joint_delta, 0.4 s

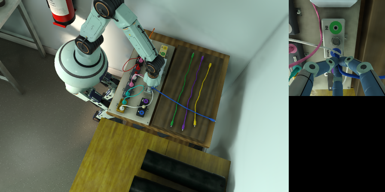R joints 15 5 120 5 44 12, 361 -96 878, 1 0 -100, 86 -50 1, 3, tips 0 -5 147, 7 8 148, -10 9 148. Torso joints 156. Base. Camera 441 -784 2196, -7 43 -90, 95 31 8

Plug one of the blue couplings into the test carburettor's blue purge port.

R499504502501497500497t500500499i489500496m508494497 B500500500
